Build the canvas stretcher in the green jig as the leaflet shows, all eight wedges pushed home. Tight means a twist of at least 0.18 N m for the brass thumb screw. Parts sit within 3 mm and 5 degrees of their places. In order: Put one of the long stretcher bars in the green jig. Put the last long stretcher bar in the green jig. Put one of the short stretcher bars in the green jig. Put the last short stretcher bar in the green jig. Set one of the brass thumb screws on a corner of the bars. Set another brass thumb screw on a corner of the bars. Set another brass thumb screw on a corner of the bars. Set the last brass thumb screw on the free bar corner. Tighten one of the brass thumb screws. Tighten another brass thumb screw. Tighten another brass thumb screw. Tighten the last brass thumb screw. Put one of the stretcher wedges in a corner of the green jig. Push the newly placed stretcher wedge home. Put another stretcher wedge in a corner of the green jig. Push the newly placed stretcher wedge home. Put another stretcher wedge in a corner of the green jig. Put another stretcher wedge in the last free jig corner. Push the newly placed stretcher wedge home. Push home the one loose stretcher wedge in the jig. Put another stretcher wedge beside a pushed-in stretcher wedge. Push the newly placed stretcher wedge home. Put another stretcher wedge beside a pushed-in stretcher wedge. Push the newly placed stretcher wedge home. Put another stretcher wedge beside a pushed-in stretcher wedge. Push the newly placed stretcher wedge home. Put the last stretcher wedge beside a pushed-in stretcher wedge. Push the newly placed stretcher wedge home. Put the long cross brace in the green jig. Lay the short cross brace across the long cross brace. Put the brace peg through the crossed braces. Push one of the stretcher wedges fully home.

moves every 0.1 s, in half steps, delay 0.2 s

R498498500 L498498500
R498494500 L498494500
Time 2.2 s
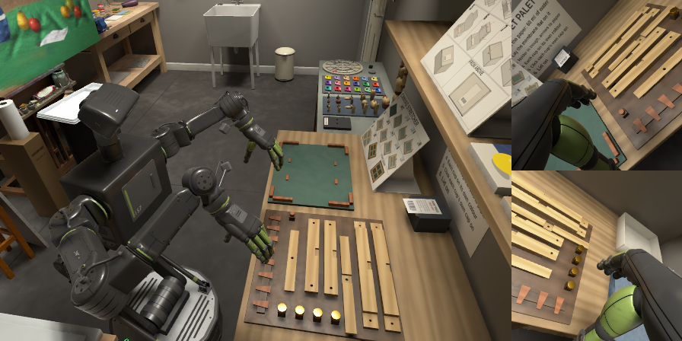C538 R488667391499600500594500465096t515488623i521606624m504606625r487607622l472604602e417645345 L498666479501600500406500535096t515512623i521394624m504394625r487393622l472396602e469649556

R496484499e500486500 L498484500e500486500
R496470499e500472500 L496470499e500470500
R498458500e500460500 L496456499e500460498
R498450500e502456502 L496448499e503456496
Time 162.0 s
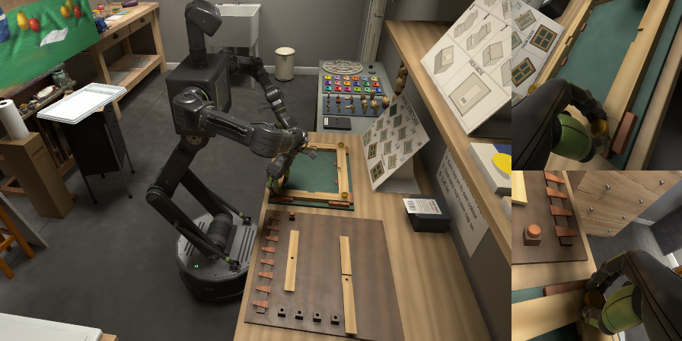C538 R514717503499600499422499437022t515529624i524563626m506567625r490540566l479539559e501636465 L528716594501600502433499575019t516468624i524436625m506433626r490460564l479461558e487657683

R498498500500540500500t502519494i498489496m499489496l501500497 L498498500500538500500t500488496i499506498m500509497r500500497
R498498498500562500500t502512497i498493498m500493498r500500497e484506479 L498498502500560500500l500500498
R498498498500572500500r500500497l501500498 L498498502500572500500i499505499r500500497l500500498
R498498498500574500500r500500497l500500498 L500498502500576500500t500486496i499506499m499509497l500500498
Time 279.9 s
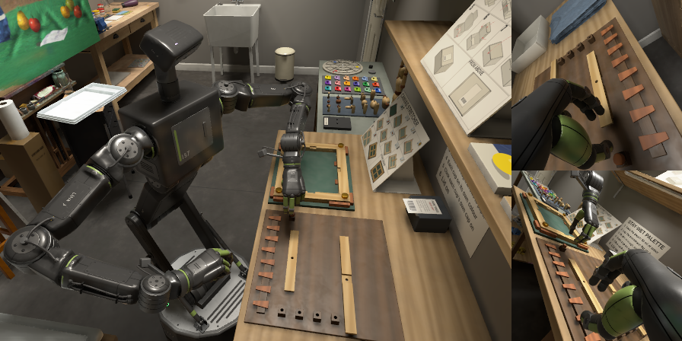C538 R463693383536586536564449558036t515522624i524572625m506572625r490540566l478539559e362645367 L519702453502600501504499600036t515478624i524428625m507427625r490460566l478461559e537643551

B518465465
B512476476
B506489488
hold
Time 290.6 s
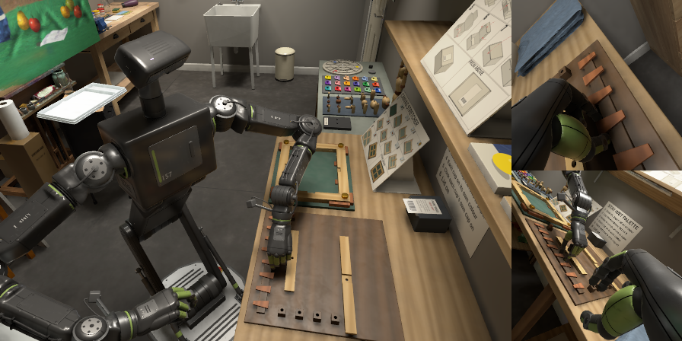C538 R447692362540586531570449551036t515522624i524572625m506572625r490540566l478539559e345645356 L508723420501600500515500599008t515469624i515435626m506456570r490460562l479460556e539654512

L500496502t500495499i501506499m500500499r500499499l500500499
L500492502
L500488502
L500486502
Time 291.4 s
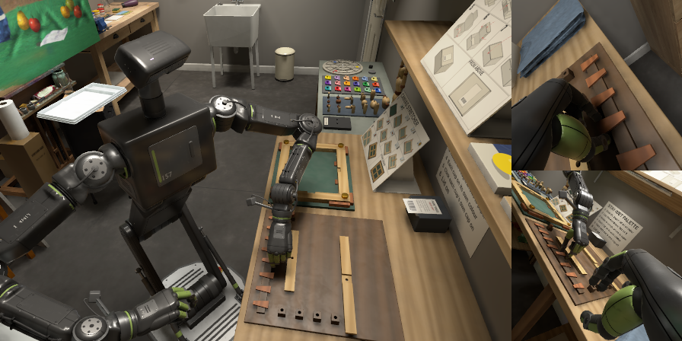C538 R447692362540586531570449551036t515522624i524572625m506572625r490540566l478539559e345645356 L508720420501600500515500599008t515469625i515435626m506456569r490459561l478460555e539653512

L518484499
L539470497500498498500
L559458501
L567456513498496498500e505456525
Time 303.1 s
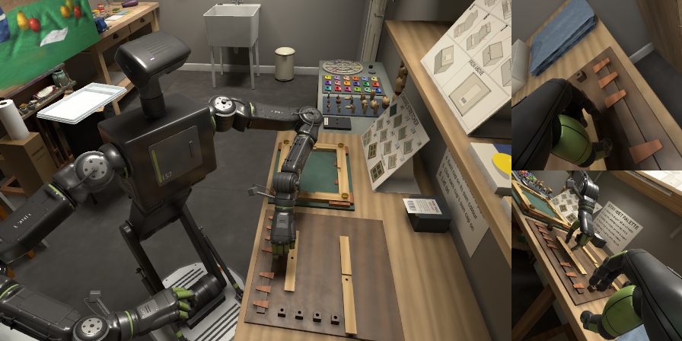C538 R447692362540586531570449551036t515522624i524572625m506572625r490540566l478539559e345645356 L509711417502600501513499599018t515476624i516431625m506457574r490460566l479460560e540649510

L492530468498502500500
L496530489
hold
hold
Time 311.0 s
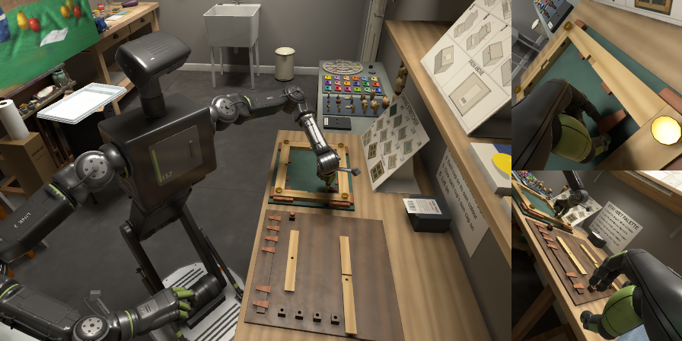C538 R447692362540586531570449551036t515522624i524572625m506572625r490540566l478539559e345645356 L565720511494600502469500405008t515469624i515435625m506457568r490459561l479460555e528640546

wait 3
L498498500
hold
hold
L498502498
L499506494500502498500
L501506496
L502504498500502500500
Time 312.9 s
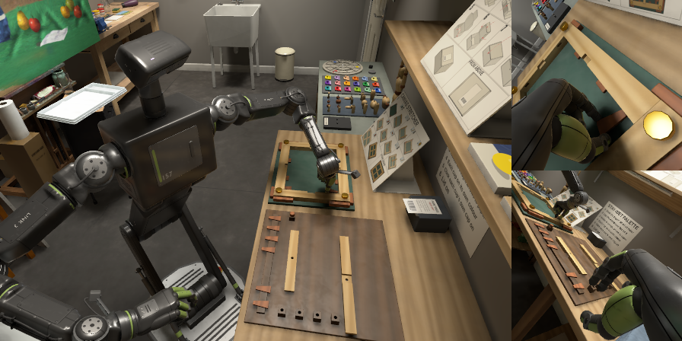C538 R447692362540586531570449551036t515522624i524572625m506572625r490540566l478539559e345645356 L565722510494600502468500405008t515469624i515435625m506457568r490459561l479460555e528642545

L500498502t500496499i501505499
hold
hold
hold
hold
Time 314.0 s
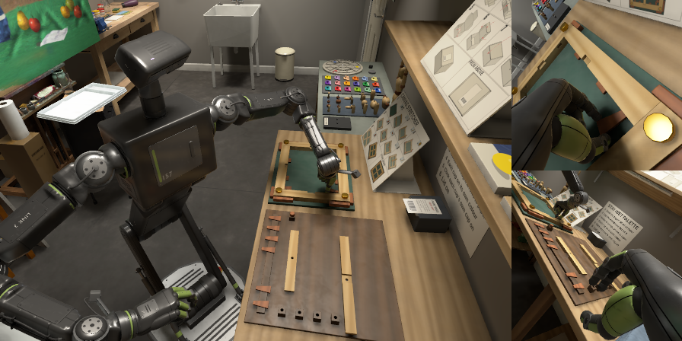C538 R447692362540586531570449551036t515522624i524572625m506572625r490540566l478539559e345645356 L566722510494600502468500405009t515469624i516435625m506457568r490459561l479460555e528642545

L508498500
L508498500
L506498499
L504498499
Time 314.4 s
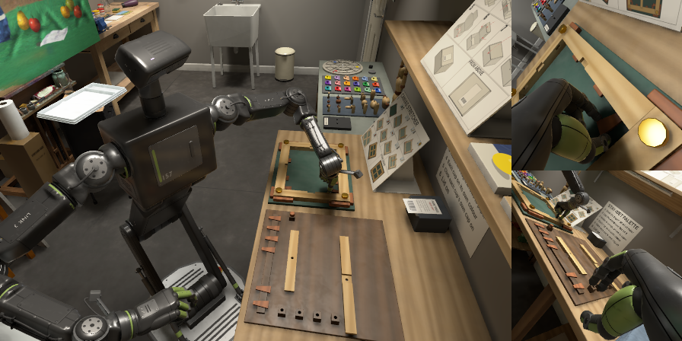C538 R447692362540586531570449551036t515522624i524572625m506572625r490540566l478539559e345645356 L568722510494600502468500405009t515469624i516435625m506457568r490459561l479460555e529642544

hold
hold
hold
L498498502t500498500i500502500
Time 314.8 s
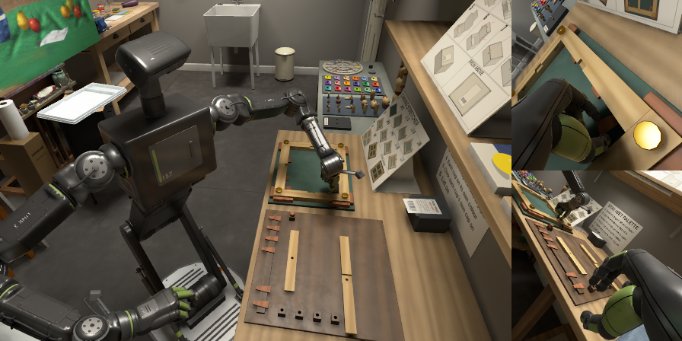C538 R447692362540586531570449551036t515522624i524572625m506572625r490540566l478539559e345645356 L569722509494600502468500405009t515470624i516435625m506457568r490459561l479460555e529643544

L497498504t501500500i500501500
Lt500502500i500498500
L497498506t500504500i500496500
L495498505
L490498508498500498500t500503500m500500501r500500501l500500501
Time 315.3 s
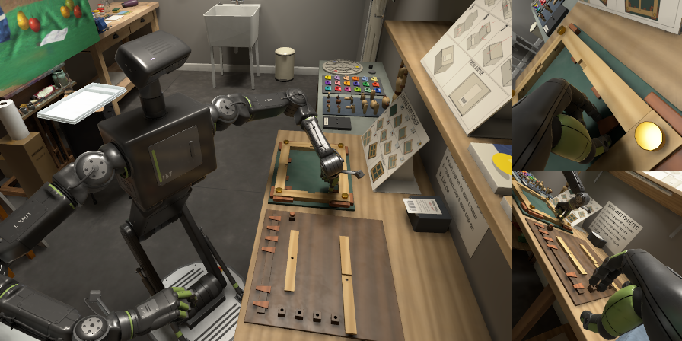C538 R447692362540586531570449551036t515522624i524572625m506572625r490540566l478539559e345645356 L569722510494600502468500405011t515471624i516434625m506457568r490459561l479460555e529642544

L485500515497500493500t500502500m500500502r500500502l500500502
L485500524496500489500
L490500529t500501500m500500502r500500502
L498500530i499498500m500500502l501500501
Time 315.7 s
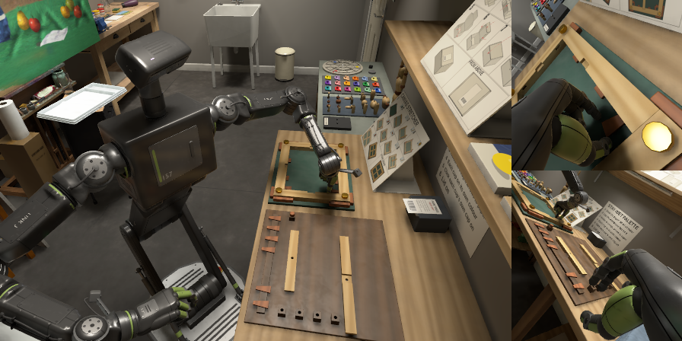C538 R447692362540586531570449551036t515522624i524572625m506572625r490540566l478539559e345645356 L567722512498600501468500405015t515475624i516432625m506457569r490459562l478460557e527639547

L502500519m500500502
Li499497500
hold
Li499497500
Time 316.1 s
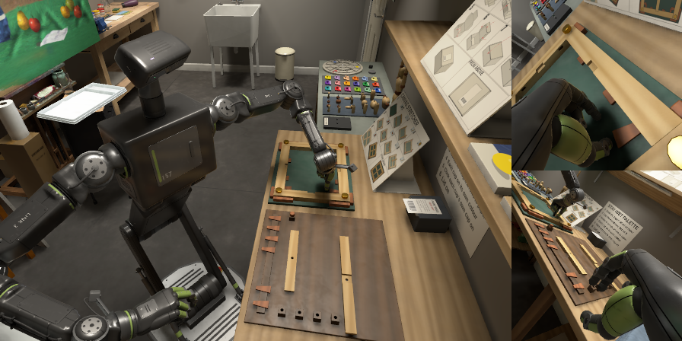C538 R447692362540586531570449551036t515522624i524572625m506572625r490540566l478539559e345645356 L567722517500600500468500405016t515475624i515432625m506457572r490459564l479460558e526637549

hold
L503500496500500498500i500497501
L505500495
L505502495t501501500
L507502495
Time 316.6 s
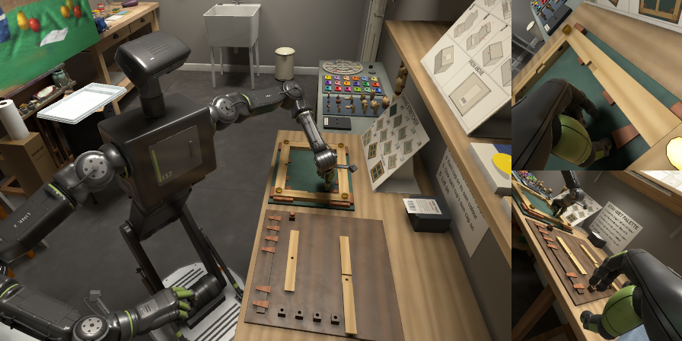C538 R447692362540586531570449551036t515522624i524572625m506572625r490540566l478539559e345645356 L567722516500600501468501405017t515475624i515429625m506457572r490459564l479460558e526638549

L508502491
L506500489i501501500
L505500487i501502500
L504500489i501503500
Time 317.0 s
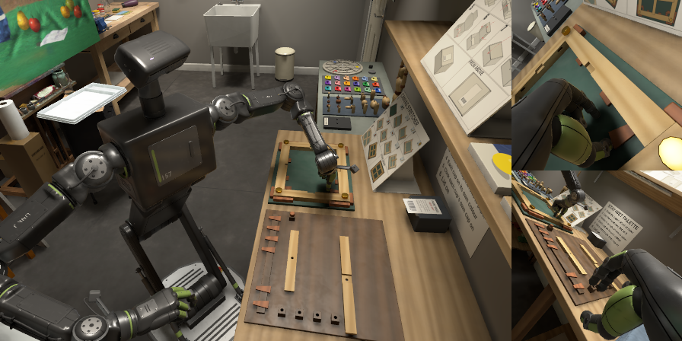C538 R447692362540586531570449551036t515522624i524572625m506572625r490540566l478539559e345645356 L568722515501600501468501405019t515476624i515427626m506457572r490459564l479460558e527639548

L506500491
L505500495i501504499
L504500499i501504499
Li500504499
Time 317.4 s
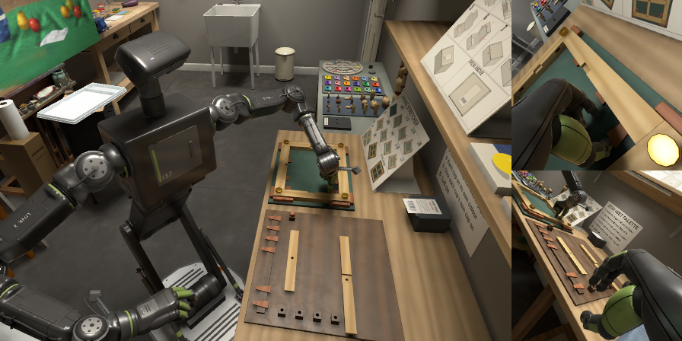C538 R447692362540586531570449551036t515522624i524572625m506572625r490540566l478539559e345645356 L569722513500600501468501405018t515476624i515428626m506457572r490459564l479460558e527640547

Li500503500
Li500501500m500500502r500501502l500501502
Lr500500502l500500502
Li500499500r500500502l500500501
Lt502500501i499499500
L496498501
L491494502
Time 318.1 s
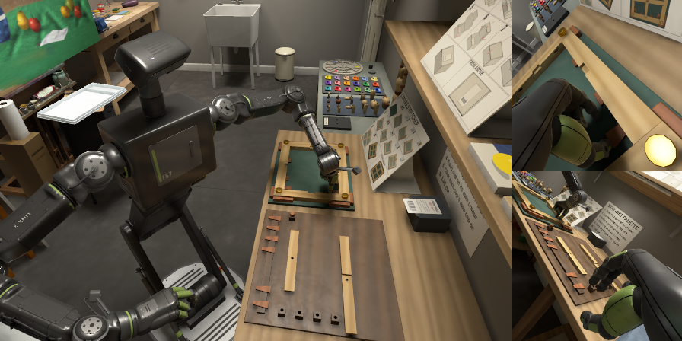C538 R447692362540586531570449551036t515522624i524572625m506572625r490540566l478539559e345645356 L570722513500600501468501405017t514476624i516431625m506457574r490459566l479461559e527640547

L491486504t502500500
L493474505
L494464499t500500499
L494460491500504500500t499500500
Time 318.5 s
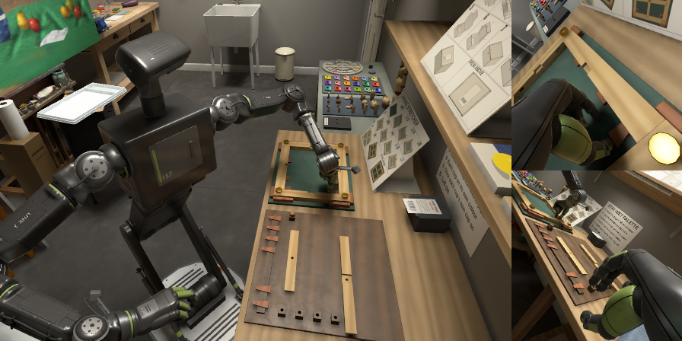C538 R447692362540586531570449551036t515522624i524572625m506572625r490540566l478539559e345645356 L568720513501600501468501405017t516476625i515430625m506457574r490459566l479461559e527638548

L485460475500516500500
L473464452500528500500
L461478429500540500500
L454492412500550500500e517516477
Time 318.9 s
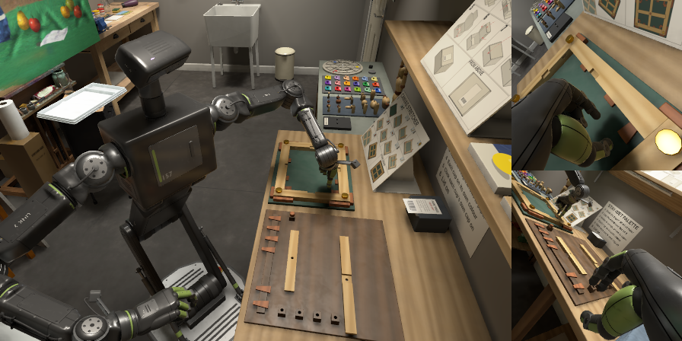C538 R447692362540586531570449551036t515522624i524572625m506572625r490540566l478539559e345645356 L566712510501600501460501408018t515476625i515430625m506457574r490459566l479461559e526636549

L451498405500556500500
L450498403500558500500
L449500407500560502500
L452500411500562502500
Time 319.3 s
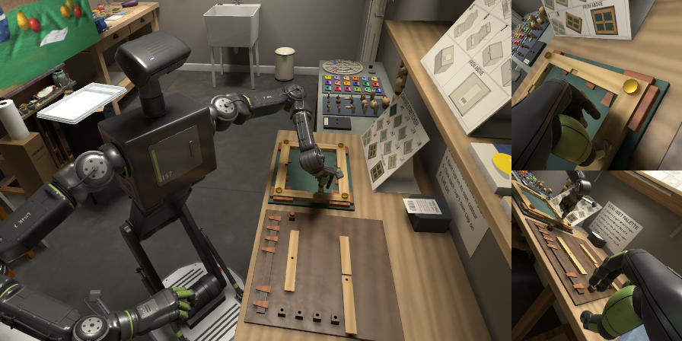C538 R447692362540586531570449551036t515522624i524572625m506572625r490540566l478539559e345645356 L557710490501600501429501430017t515476625i515430625m506457574r490459566l479461559e530641543

L454498414500560500500
L454498414498560500500
L455498416498560500500
L456498420498560500500
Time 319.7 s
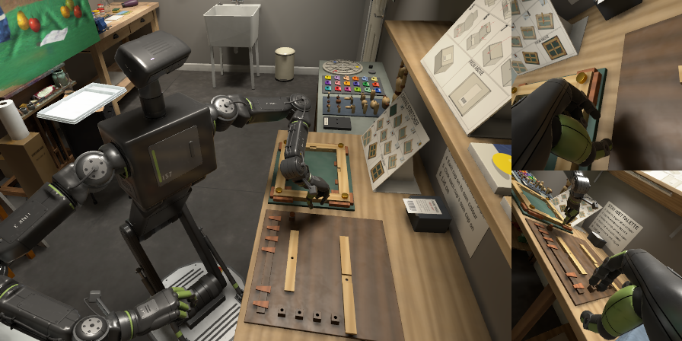C538 R447692362540586531570449551036t515522624i524572625m506572625r490540566l478539559e345645356 L546710471501600501405501468017t515476625i515430625m506457574r490459566l479461559e533648535

L456500420500560500500e513514464
L456498420500560500500
L458498421498562500500
L458498421498562502500
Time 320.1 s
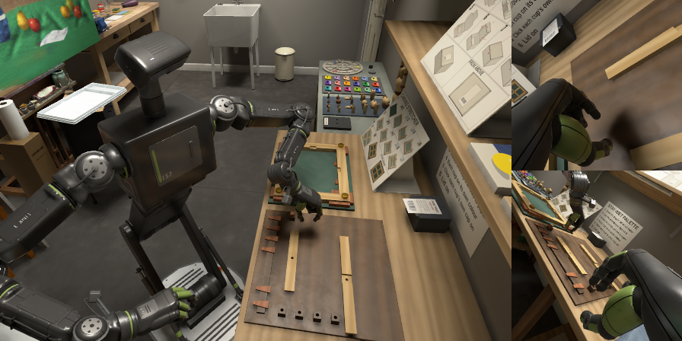C538 R447692362540586531570449551036t515522624i524572625m506572625r490540566l478539559e345645356 L537711452502600501401501513017t515476625i515430625m506457574r490459566l479461559e536652526

L458498421500560502500
L456498420500560500500e511506453
L455498418498560500500e510502449
L457498416498560500500
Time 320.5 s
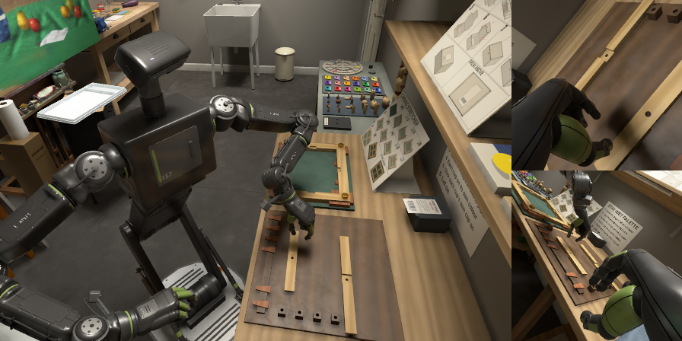C538 R447692362540586531570449551036t515522624i524572625m506572625r490540566l478539559e345645356 L528711434501600501417500556017t515476625i515430625m506457574r490459566l479461559e538654517

L455498416500560500500
L454500414500560500500
L452498409498560502500
L453498407498560502500e501490419
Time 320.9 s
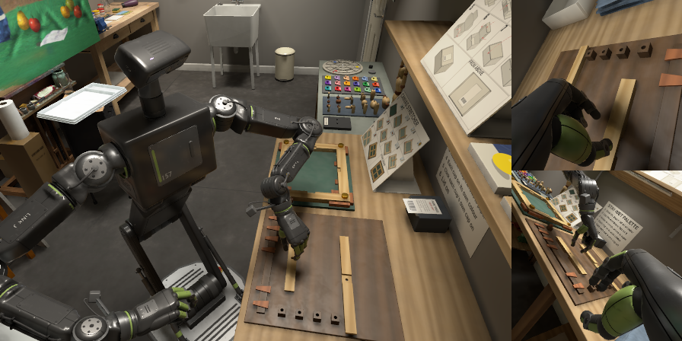C538 R447692362540586531570449551036t515522624i524572625m506572625r490540566l478539559e345645356 L519711415502600501451500587017t515476625i515430625m506457574r490459566l479461559e539655503

L452498409500556500500
L456498412500552500500
L461508425498542502500
L470518443498532502500
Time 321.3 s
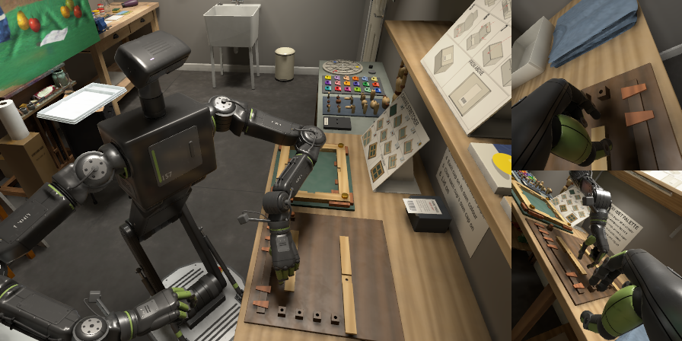C538 R447692362540586531570449551036t515522624i524572625m506572625r490540566l478539559e345645356 L508711395502600501492499600017t515476625i515430625m506457574r490459566l479461559e538653485

L481528470498520500500
L492530488498510500500
L498520500
hold
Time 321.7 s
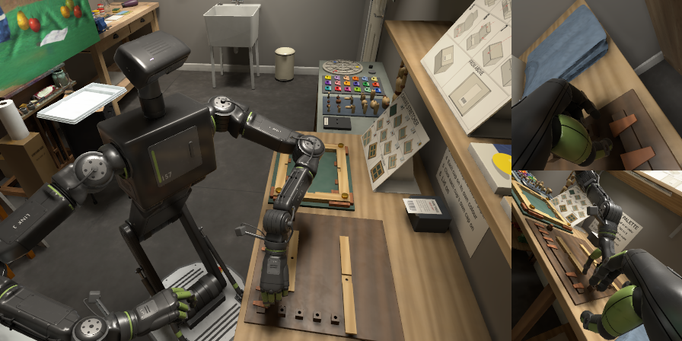C538 R447692362540586531570449551036t515522624i524572625m506572625r490540566l478539559e345645356 L503716384501600500513500599017t515476625i515430625m506457574r490459566l479461559e535655476

L502498502500500500500
L500498502
hold
hold
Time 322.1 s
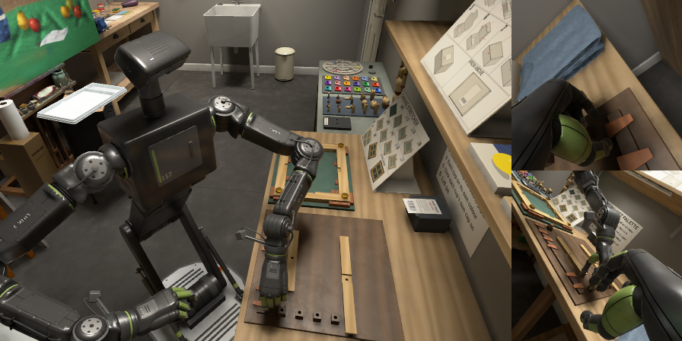C538 R447692362540586531570449551036t515522624i524572625m506572625r490540566l478539559e345645356 L503717383501600500514500599017t515476625i515430625m506457574r490459566l479461559e535656476

hold
L501498504
L503498507
hold
hold
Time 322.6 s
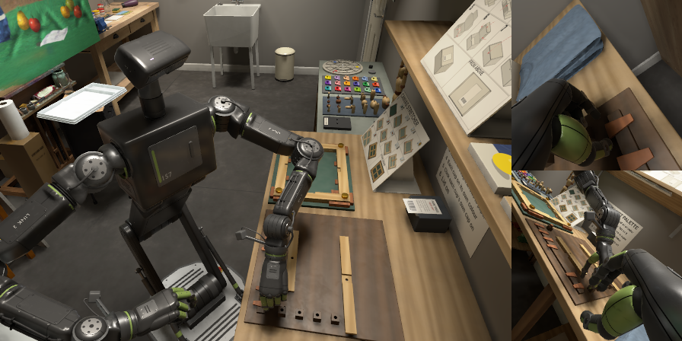C538 R447692362540586531570449551036t515522624i524572625m506572625r490540566l478539559e345645356 L503718384501600500514500599017t515476625i515430625m506457574r490459566l479461559e535656476

hold
L479498512
L461498525
L449498533e499508506
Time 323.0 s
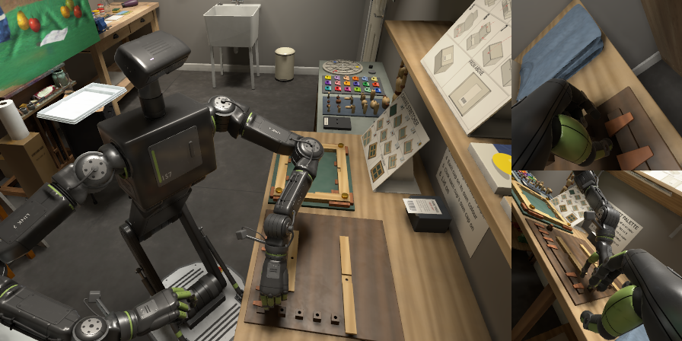C538 R447692362540586531570449551036t515522624i524572625m506572625r490540566l478539559e345645356 L501718384501600500514500599017t515476625i515430625m506457574r490459566l479461559e535656477

L449498533500498500500
L458512527
L474524517
L490524508
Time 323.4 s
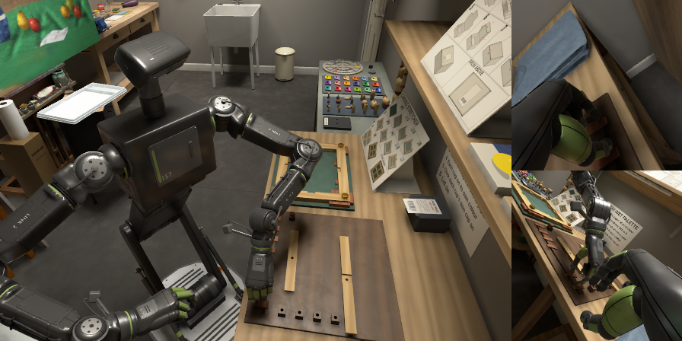C538 R447692362540586531570449551036t515522624i524572625m506572625r490540566l478539559e345645356 L491719391501600500513500599017t515476625i515430625m506457574r490459566l479461559e535659478

L501516504
L508506502
L510502500
L508498500
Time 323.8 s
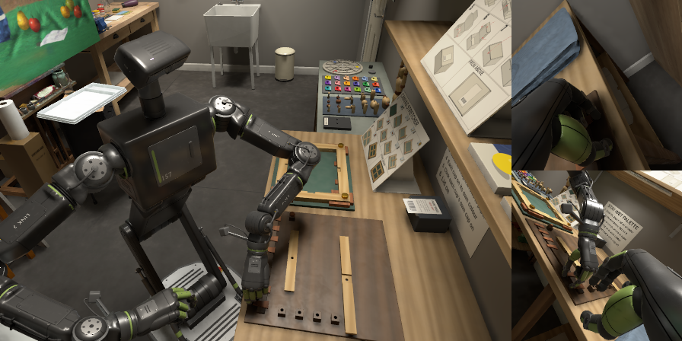C538 R447692362540586531570449551036t515522624i524572625m506572625r490540566l478539559e345645356 L491723391501600500513500599017t515476625i515430625m506457574r490459566l479461559e534661479

L506498501
L504496503
L502494502
L500488502
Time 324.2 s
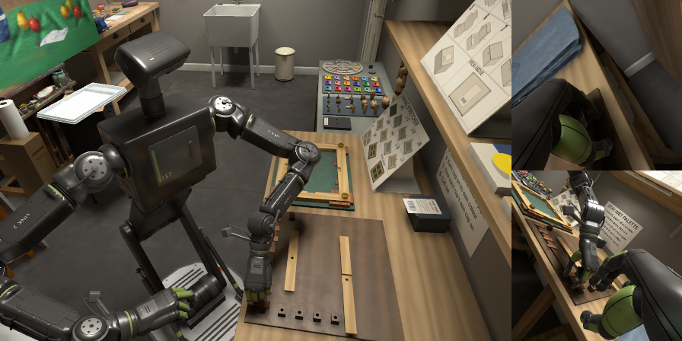C538 R447692362540586531570449551036t515522624i524572625m506572625r490540566l478539559e345645356 L492723391501600500513500599017t515476625i515430625m506457574r490459566l479461559e534661479

L500482502
L511476494
L525476485
L540486473498502500500
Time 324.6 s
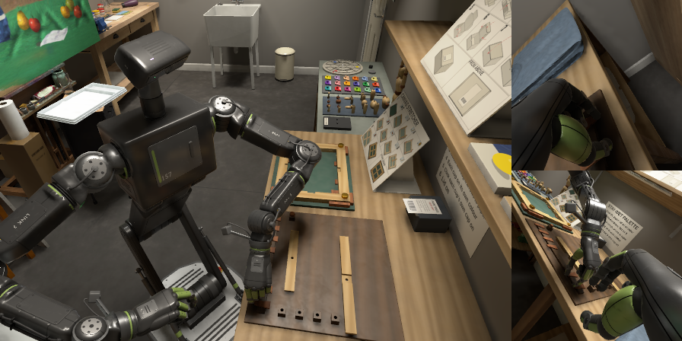C538 R447692362540586531570449551036t515522624i524572625m506572625r490540566l478539559e345645356 L493720390501600500513500599017t515476625i515430625m506457574r490459566l479461559e535659479

L549496469
L539510475500502500500e499488484
L525520485
L511520494
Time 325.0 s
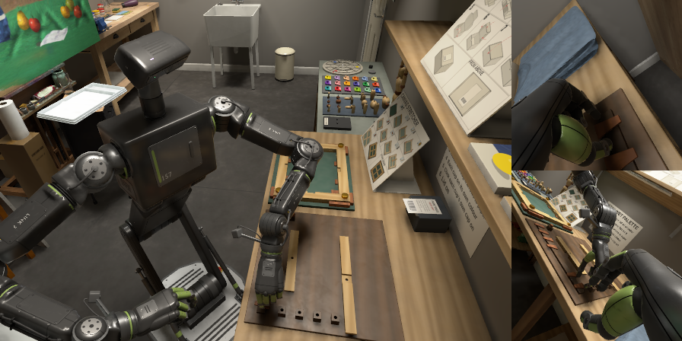C538 R447692362540586531570449551036t515522624i524572625m506572625r490540566l478539559e345645356 L501719384501600500515500599017t515476625i515430625m506457574r490459566l479461559e535656476

L500514502
L497506504
L499502504
hold
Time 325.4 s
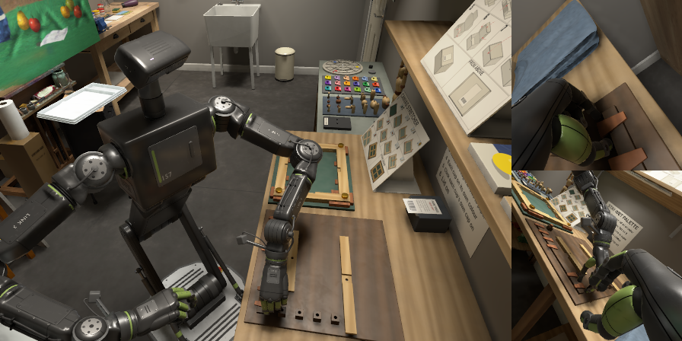C538 R447692362540586531570449551036t515522624i524572625m506572625r490540566l478539559e345645356 L503723383501600500515500599017t515476625i515430625m506457574r490459566l479461559e534657475

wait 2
Lt500494500i500505500
hold
Lt500494500i500505500
Lt500495500i500505500
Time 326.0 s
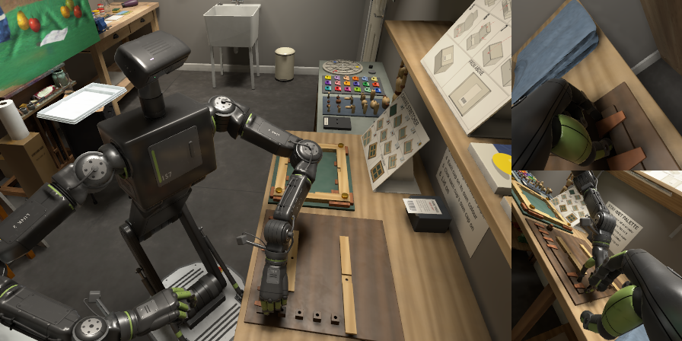C538 R447692362540586531570449551036t515522624i524572625m506572625r490540566l478539559e345645356 L503723383501600500515500599014t515473625i515432625m506457574r490459566l479461559e534657476

Lt500495500i500505500
Lt501496499i501504499r500500499
Lt501496498i501504498m500500498r500500497l500500498
Lm500500497
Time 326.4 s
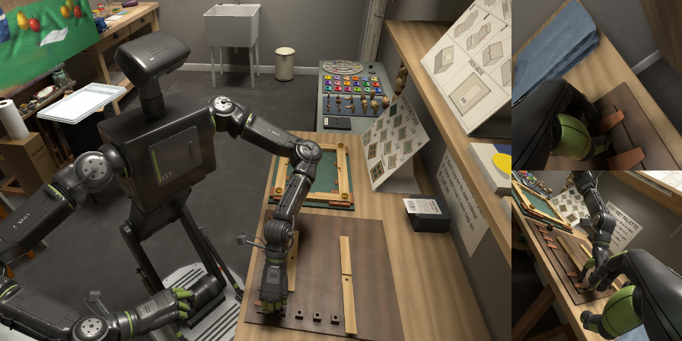C538 R447692362540586531570449551036t515522624i524572625m506572625r490540566l478539559e345645356 L503723383501600500515500599009t515470625i515435626m506457574r490459566l479461559e534657476

Lm500500497r500500497l500500497
Lt500496499m500500497r500500497
hold
hold
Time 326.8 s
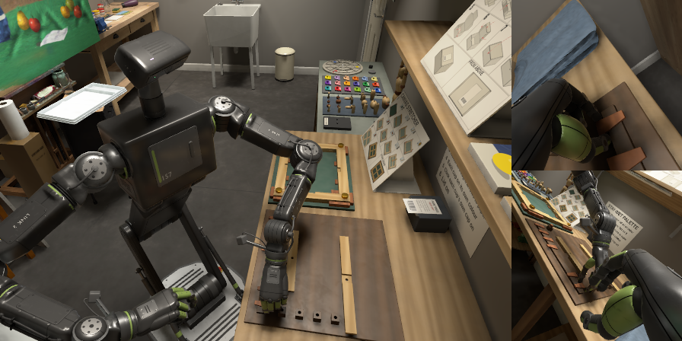C538 R447692362540586531570449551036t515522624i524572625m506572625r490540566l478539559e345645356 L503723383501600500515500599008t515470624i515435625m506457571r490459563l478461557e534657476

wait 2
L500496502m500499499r500499499l501499499
L500492502
L500488502
L500486502
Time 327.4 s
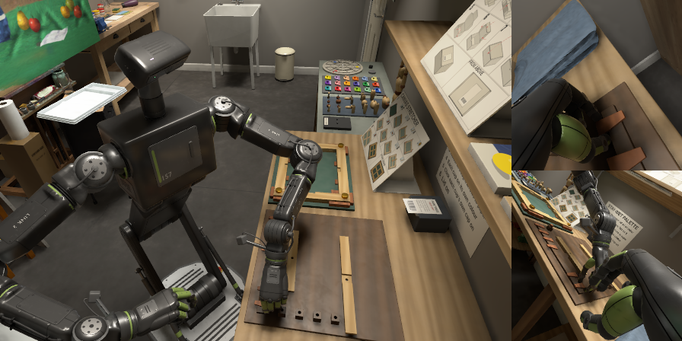C538 R447692362540586531570449551036t515522624i524572625m506572625r490540566l478539559e345645356 L503723383501600500515500599009t515470624i515435625m506456569r490459561l479460555e534657476

L500488502
hold
hold
hold
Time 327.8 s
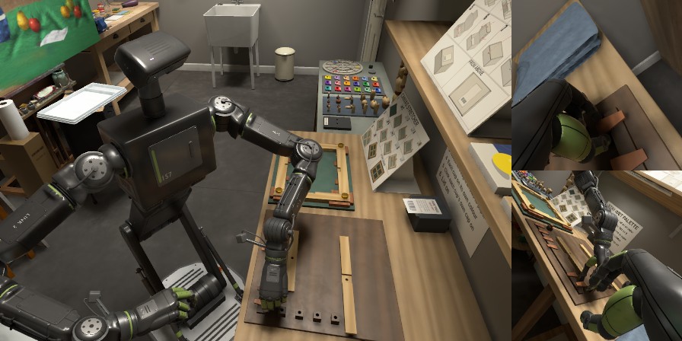C538 R447692362540586531570449551036t515522624i524572625m506572625r490540566l478539559e345645356 L503720383501600500515500599009t515470624i515435625m507456568r490459560l479460555e535656476

L520484500
L541468500
L556456503500502500500
L562452516500502498500
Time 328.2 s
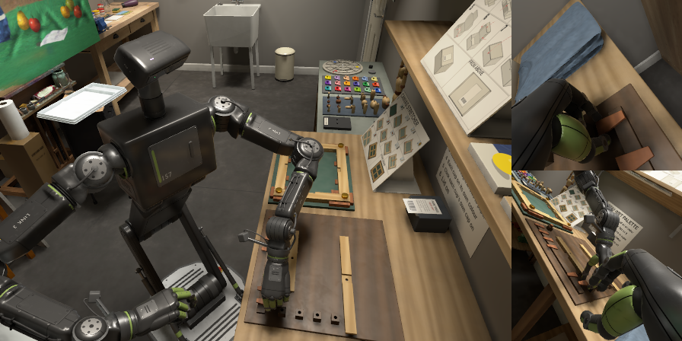C538 R447692362540586531570449551036t515522624i524572625m506572625r490540566l478539559e345645356 L507717383501600500515500599009t515470624i515435625m507456568r490459560l479460555e536654476

L553464555498502498500
L534482598e525478594
L523494621500502500500
L519496624500502498500
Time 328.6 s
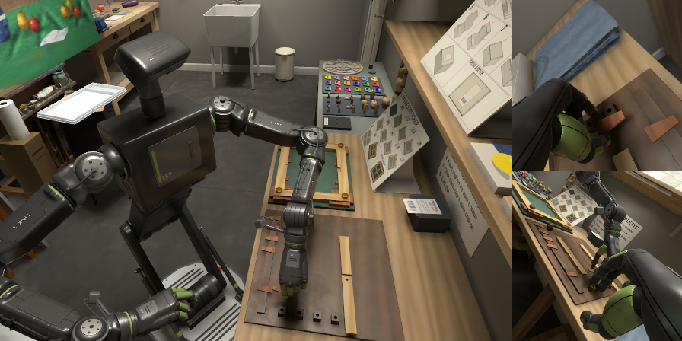C538 R447692362540586531570449551036t515522624i524572625m506572625r490540566l478539559e345645356 L518710394503600499516500599009t515470624i515435625m507456568r490459560l479460555e541648490

L516500625500504498500
L514500625
L514500625500502500500
L515500623500502498500
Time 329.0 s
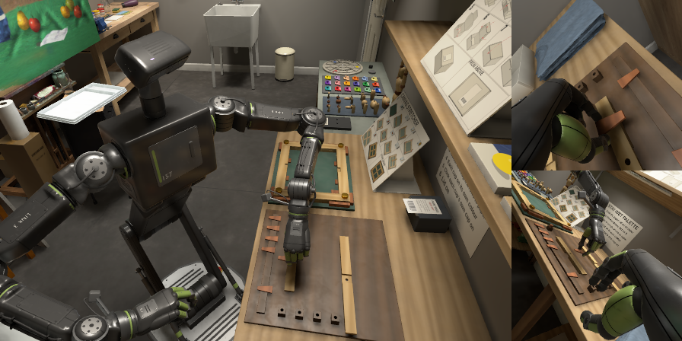C538 R447692362540586531570449551036t515522624i524572625m506572625r490540566l478539559e345645356 L522710421504600499518501598009t515470624i515435625m507456568r490459560l479460555e541644516

L517500623502504498500
L515498623502504498500
L515498623500504498500
L515500623
